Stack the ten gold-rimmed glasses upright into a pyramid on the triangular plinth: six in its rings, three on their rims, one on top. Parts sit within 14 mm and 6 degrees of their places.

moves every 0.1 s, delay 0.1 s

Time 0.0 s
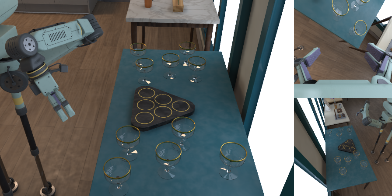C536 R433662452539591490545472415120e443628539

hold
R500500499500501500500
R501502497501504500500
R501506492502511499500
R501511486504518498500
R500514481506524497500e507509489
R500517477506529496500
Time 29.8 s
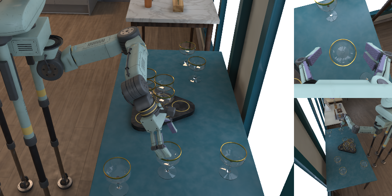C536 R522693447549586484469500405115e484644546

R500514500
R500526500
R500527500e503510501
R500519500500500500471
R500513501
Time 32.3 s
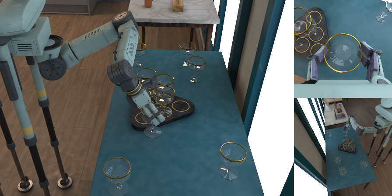C536 R508691489549586517535499406090e478636568

R488497535501481501500e491492516
R488497537501481501500e491495517
R487498540500482500500e488496522
R487500541500484500500e487498526
R488504535501487500500e489499522
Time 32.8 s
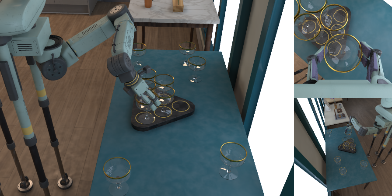C536 R502690509540586532564499423090e472633578

R492507524501491501500e493501515
R496506512
R499501504500499500500
hold
hold
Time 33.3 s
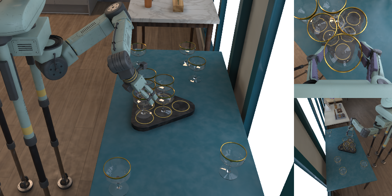C536 R499692518536586537572500430090e469633585

R501506501
R502513503
R502516503
R502515503
R501510501
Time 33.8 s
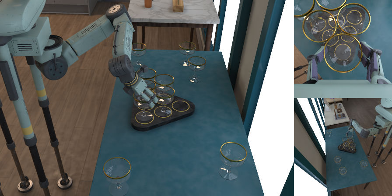C536 R500698519536586537571500430090e470636586

R500506501500500500510
R500502500
hold
hold
hold
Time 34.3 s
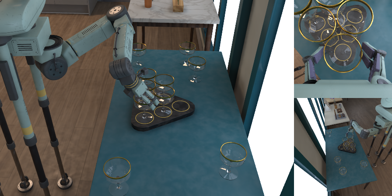C536 R500700519536586537571500430100e470637586

hold
R501489499500500500514
R504476497e495487497
R512467490500502500500
R520465482500506500500
R529471474500510500500
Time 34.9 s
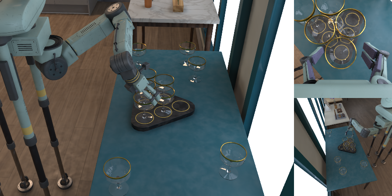C536 R502691517536586536571500429110e469633585

R536479469501513499500
R539486465501515499500e511498474
R540491464500517498500e511501475
R540496464500518498500e511505478
R540499464500519498500e511508479
